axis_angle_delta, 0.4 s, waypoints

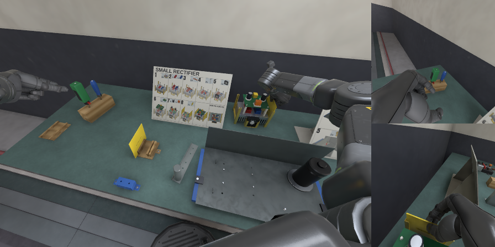R 529 -639 149, 38 -21 -90, -43 -90 3, 0, tips 15 39 124, 23 52 125, 6 52 125, -10 43 56, -22 42 51. L 537 256 382, 54 -54 -64, -71 -71 0, 21, tips 15 -22 124, 15 -73 126, 6 -44 74, -10 -41 66, -22 -39 60. Base. Head -16 47. Camera 60 -15 628, 66 -19 -73, -27 -96 0

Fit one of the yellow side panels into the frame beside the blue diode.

right position: 0.0 0.0 -1.8; rotation: 0.88 -0.47 0.01 0.5; thumb: 0.2 1.8 -0.7; index: -0.2 -0.8 -0.3; middle: -0.1 -1.0 -0.5; ring: 0.0 0.0 0.0; little: 0.0 0.0 0.0
left position: 0.0 0.0 0.0; rotation: -0.42 0.91 -0.05 0.1; gripper: 2.1; thumb: 0.0 0.0 0.0; index: 0.0 0.0 0.0; middle: 0.0 0.0 0.0; ring: 0.0 0.0 0.0; little: 0.0 0.0 0.0
base: 0.0 0.0 0.0
head: 0.1 0.0
